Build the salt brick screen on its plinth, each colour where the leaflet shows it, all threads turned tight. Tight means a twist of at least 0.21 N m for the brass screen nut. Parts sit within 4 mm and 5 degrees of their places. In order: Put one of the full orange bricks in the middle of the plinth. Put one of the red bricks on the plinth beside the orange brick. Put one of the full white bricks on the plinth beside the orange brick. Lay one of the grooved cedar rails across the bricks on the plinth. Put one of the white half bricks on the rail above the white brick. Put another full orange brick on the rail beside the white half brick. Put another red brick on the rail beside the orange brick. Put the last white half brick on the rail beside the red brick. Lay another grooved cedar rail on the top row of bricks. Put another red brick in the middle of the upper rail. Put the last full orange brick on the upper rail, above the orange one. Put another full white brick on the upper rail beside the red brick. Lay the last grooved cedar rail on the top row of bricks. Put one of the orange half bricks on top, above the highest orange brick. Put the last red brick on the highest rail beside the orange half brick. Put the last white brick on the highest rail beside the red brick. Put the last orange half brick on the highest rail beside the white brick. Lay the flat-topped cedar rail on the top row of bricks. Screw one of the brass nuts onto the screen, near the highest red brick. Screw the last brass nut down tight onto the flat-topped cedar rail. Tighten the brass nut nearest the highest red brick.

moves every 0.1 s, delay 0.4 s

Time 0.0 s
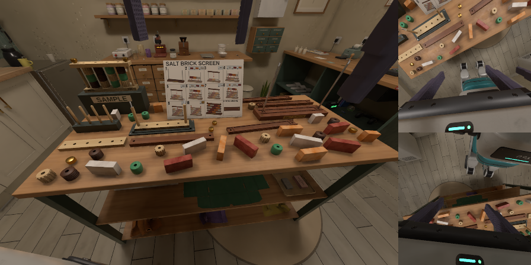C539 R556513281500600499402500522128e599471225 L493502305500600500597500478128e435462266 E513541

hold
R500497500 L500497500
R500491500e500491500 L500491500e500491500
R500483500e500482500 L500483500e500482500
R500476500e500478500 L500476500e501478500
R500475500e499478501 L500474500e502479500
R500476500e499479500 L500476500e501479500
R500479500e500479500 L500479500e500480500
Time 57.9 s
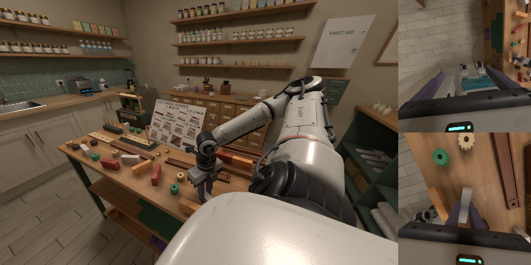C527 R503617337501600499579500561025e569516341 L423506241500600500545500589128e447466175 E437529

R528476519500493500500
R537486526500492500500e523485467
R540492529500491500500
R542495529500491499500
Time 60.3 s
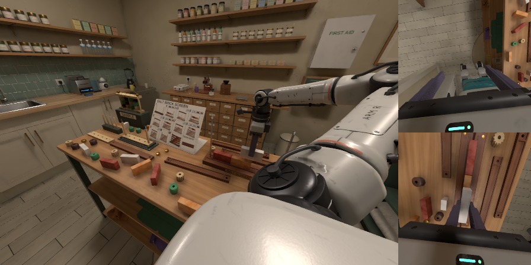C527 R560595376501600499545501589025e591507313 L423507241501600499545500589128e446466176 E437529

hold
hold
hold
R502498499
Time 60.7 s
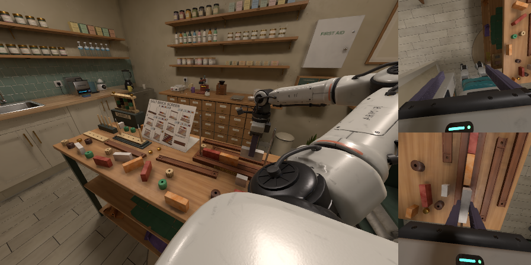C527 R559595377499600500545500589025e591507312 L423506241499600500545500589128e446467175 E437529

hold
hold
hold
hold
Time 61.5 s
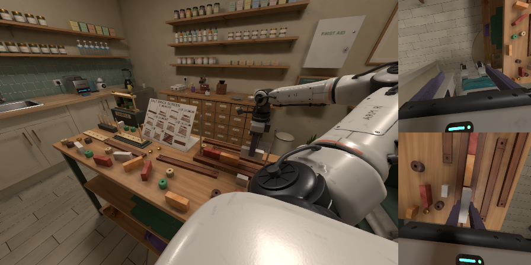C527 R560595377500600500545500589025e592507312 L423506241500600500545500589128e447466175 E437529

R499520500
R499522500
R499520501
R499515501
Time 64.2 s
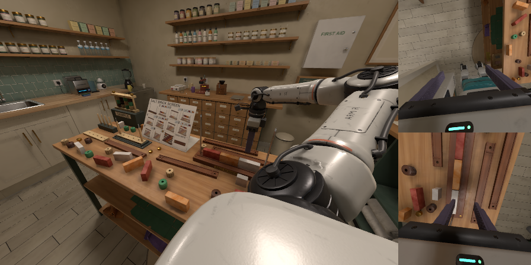C527 R560592393500600499545501589058e586512324 L423506241500600500545500589128e447466175 E437529

hold
R500499502
hold
hold
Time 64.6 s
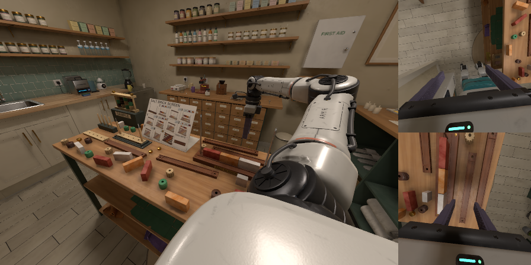C527 R560585407500600499545501589058e578516335 L423506241500600500545500589128e447466175 E437529

hold
hold
hold
hold
hold
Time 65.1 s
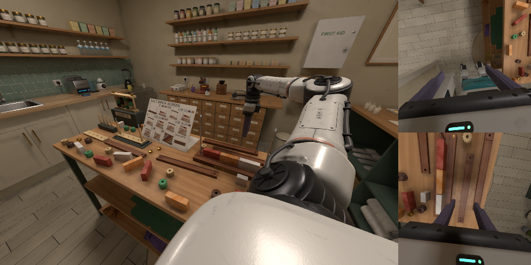C527 R560585408500600500545500589058e577516335 L423506241500600500545500589128e447466175 E437529

R500513500
R500527500
R499539501
R499546501
R499549500
R500547500500499500500
R500543501
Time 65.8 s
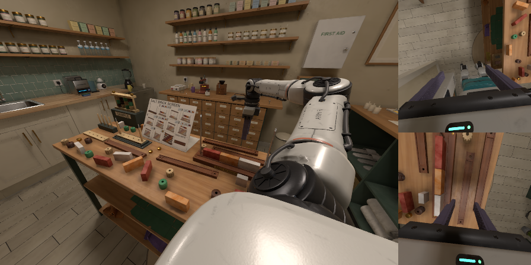C527 R560592408500600500545500589058e578519336 L423506241500600500545500589128e447466175 E437529

R501537501
R500530500
R500522500
R500511500
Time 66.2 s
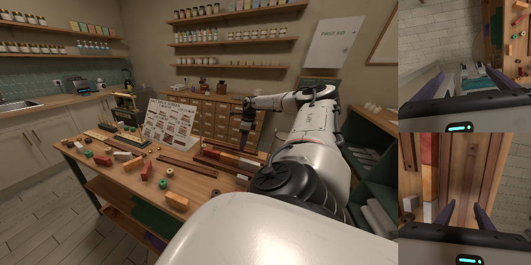C527 R560616408500600499544501590058e575524339 L423506241500600500545500589128e447466175 E437529

R500503500
hold
R500500500500500500460
R500500500500500500460
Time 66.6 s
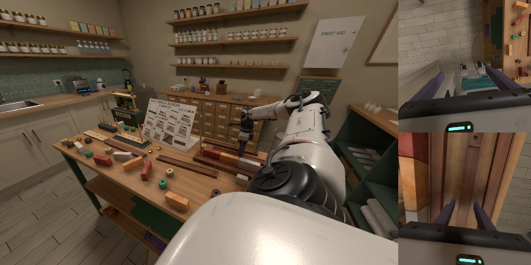C527 R560625408500600499545501590058e573527341 L423506241500600500545500589128e447466175 E437529

R500500500500500500460
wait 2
R500500500500500500460
R500500500500500500490
R500500500500500500490
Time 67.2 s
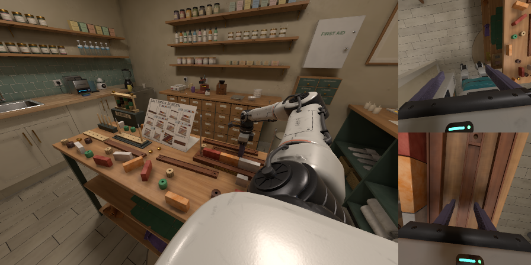C527 R560626408500600500545500590054e573527341 L423506241500600500545500589128e447466175 E437529

R500500500500500500490
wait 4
R500488500e505499496
R500475500
R500463500
R500456499
R500452499
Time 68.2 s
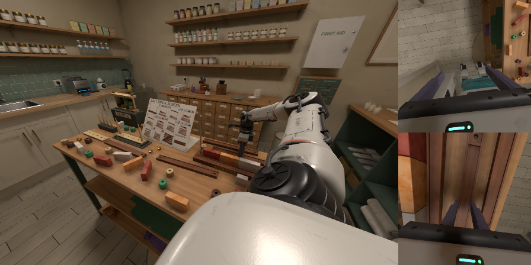C527 R560625408500600499544500590037e574527340 L423506241500600500545500589128e447466175 E437529

R500450500
R500449500
R500450500
R500450500
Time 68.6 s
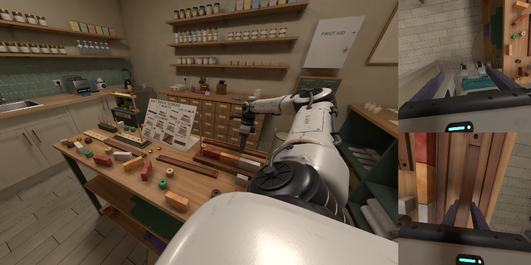C527 R560608408500600500544500590037e577522337 L423506241500600500545500589128e447466175 E437529

R500450500e496493501
R499450499
R497451498
R493453494
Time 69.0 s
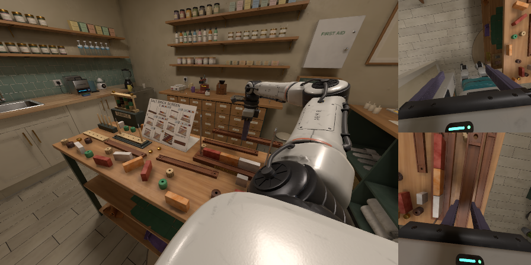C527 R560586408500600500544500590037e577516335 L423506241500600500545500589128e447466175 E437529

R486456488e492477494
R477465480500500501500e499476486
R469475474e503475481
R466488471500500502500e506478480
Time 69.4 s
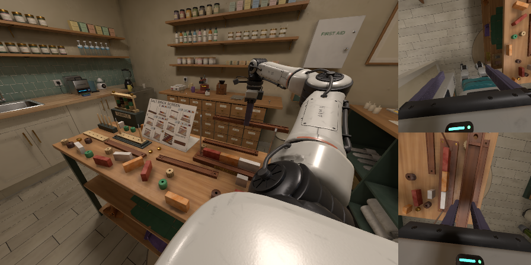C527 R558562407500600500544500590037e574511335 L423506241500600500545500589128e447466175 E437529

R466499470e508487482
R472505475
R479506481
R488505490500500502500
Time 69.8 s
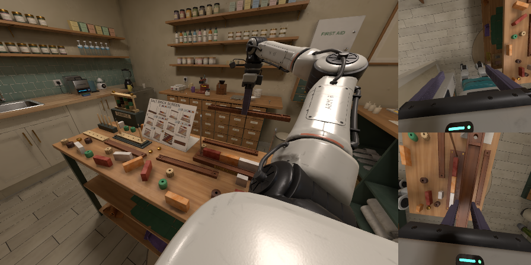C527 R546550396500600500544500590037e574500329 L423506241500600500545500589128e447466175 E437529

hold
hold
hold
R500500500
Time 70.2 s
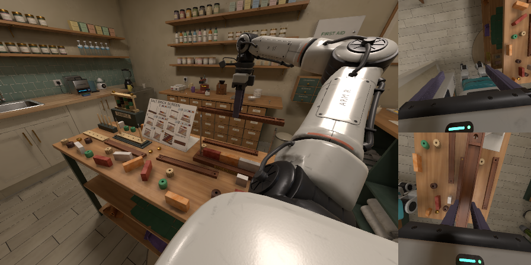C527 R537551388499600500544500590037e577499325 L423506241500600500545500589128e447466175 E437529

hold
hold
hold
hold
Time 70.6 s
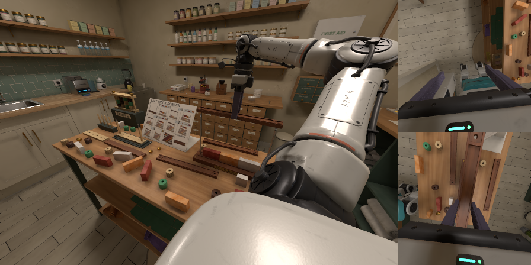C527 R537552388498600500544501590037e577499325 L423506241500600500545500589128e447466175 E437529

R500504500
R499507500
R499508500
R500506500
R501505500
R500504500
R500502501
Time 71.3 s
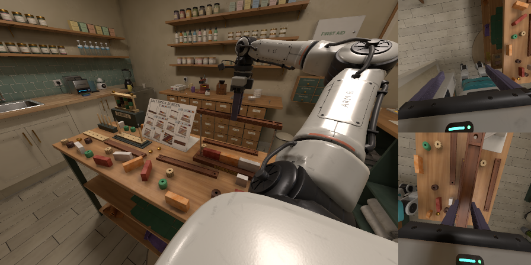C527 R537554388498600500544501590037e578500325 L423506241500600500545500589128e447466175 E437529

hold
R500501500500500499500
R500502500
R500503500499500499500
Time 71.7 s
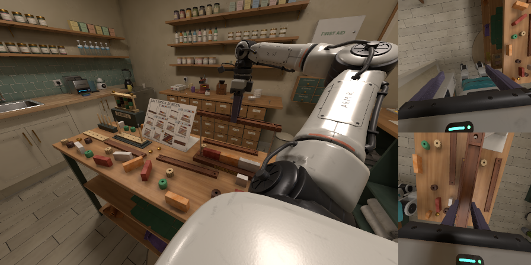C527 R537556388498600500544501590037e578500325 L423506241500600500545500589128e447466175 E437529

R500503500499500499500
hold
hold
hold
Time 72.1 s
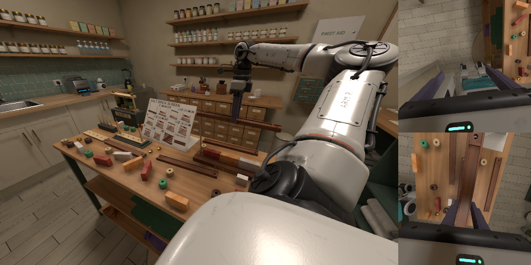C527 R537557388499600499544501590037e578500325 L423506241500600500545500589128e447466175 E437529

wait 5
R500506500
R500513500
R500520499
R500526499
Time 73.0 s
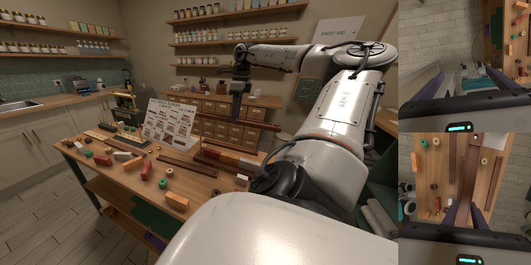C527 R537557388499600499544501590037e577500326 L423506241500600500545500589128e447466175 E437529

R500534500
R500539500
R500541500
R500540500
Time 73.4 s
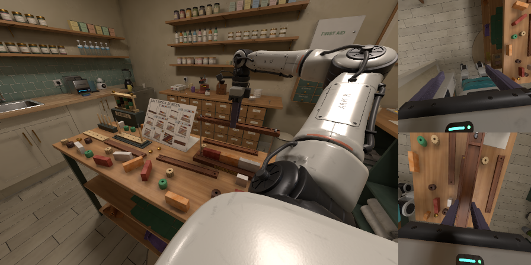C527 R537566388499600499545501590037e579502326 L423506241500600500545500589128e447466175 E437529

R500540500
R500540500
R500538500
R500535500
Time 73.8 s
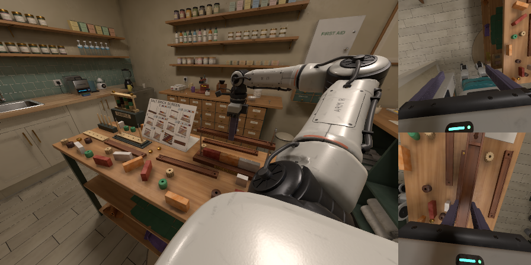C527 R537583388499600499545501590037e580507327 L423506241500600500545500589128e447466175 E437529

R500526500
R500518500
R500512500
R500509500
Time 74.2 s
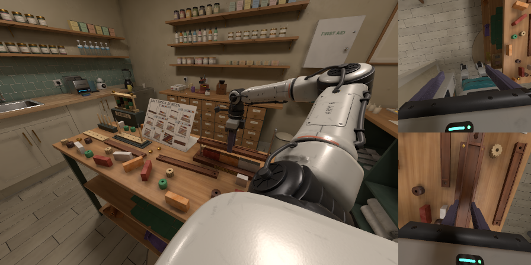C527 R537600388499600499545501590037e579510330 L423506241500600500545500589128e447466175 E437529

R500505500
hold
hold
hold
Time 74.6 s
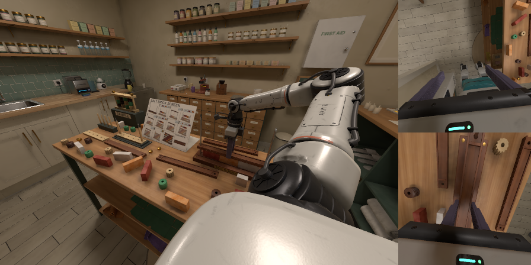C527 R537607388500600499545501590037e579512332 L423506241500600500545500589128e447466175 E437529

R500502500500500500510
R500502500500500500504
hold
hold
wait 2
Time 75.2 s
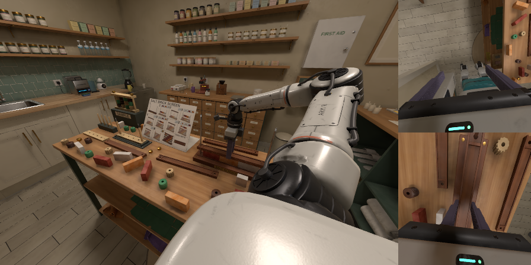C527 R537607388500600500545500589047e579512332 L423506241500600500545500589128e447466175 E437529

R500493500
R500482500
R501474495
R505472486
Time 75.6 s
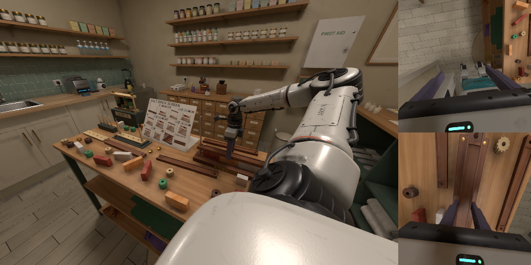C527 R537607388500600500545501589041e579512332 L423506241500600500545500589128e447466175 E437529

R509482474
R513500463
R515512457
R515515457e514491471
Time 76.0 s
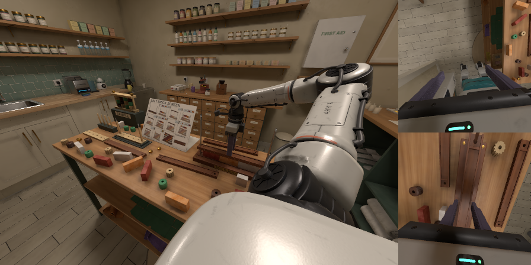C527 R539596384500600500545500590041e581508327 L423506241500600500545500589128e447466175 E437529

R513513462e512494475
R510510470e508495480
R506507480
R503503491
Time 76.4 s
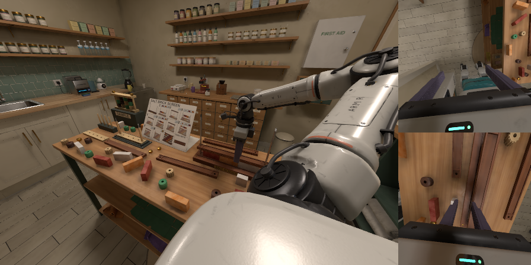C527 R545601366500600500545500589041e587502314 L423506241500600500545500589128e447466175 E437529

hold
hold
hold
R500511501
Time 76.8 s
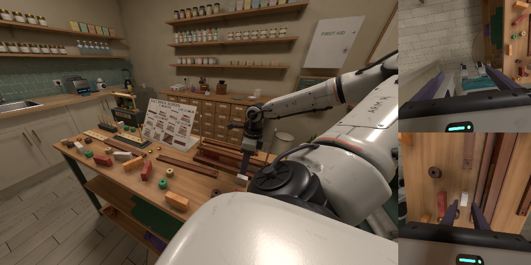C527 R547603359500600500545500589041e590500308 L423506241500600500545500589128e447466175 E437529

R500523501
R500531500
R500532500
R500527500
